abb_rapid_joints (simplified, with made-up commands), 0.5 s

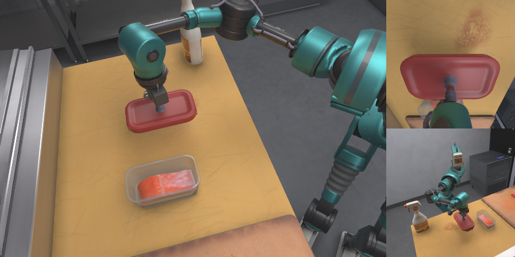R joints 81 102 -41 78 -85 104 -79, 303 -554 91, 0 0 -100, -85 52 0, 0. Torso joints 374. Camera 644 -183 643, -47 -39 -79, -53 84 -9
MoveAbsJ [81.1,102.4,-40.8,78.4,-85.2,104.0,-78.5], v10, fine, tool0;
g_MoveTo 0.0;
Set_torso [373.6];

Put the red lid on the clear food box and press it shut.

MoveAbsJ [80.4,91.5,-25.4,75.9,-96.2,116.4,-74.9], v150, fine, tool0;
